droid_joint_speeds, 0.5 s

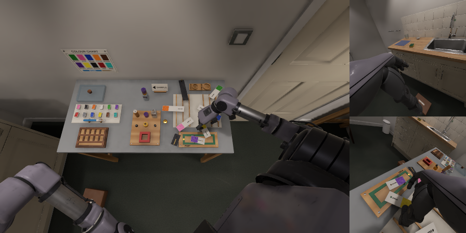R joints -24 39 111 65 -71 -54, 262 -349 72, -20 -4 -98, 44 89 -12, 28, tips 16 17 108, 24 76 110, 5 44 74, -11 40 66, -27 38 59. L joints 20 -1 105 -47 -100 85, 509 394 335, 40 14 -91, 12 -99 -10, 96, tips 15 12 123, 26 -105 124, 5 -106 125, -16 -106 122, -40 -102 103. Torso joints 730. Base. Camera 200 -40 887, 26 -26 -93, -71 -71 0

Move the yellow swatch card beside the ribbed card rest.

[0.21, -0.10, -0.34, 0.19, -0.22, 0.00, 0.71, 0.000, 0.000, 0.000, 0.000, 0.000, 0.000, 0.000, 0.000, 0.000, 0.000, 0.000, 0.000, 0.000, 0.000, 0.000, 0.00, 0.00, 0.00, 0.00, 0.00, 0.00, 0.00, 0.000, 0.000, 0.000, 0.000, 0.000, 0.000, 0.000, 0.000, 0.000, 0.000, 0.000, 0.000, 0.000, 0.000, 0.000, 0.000, 0.000, 0.000, 0.000]
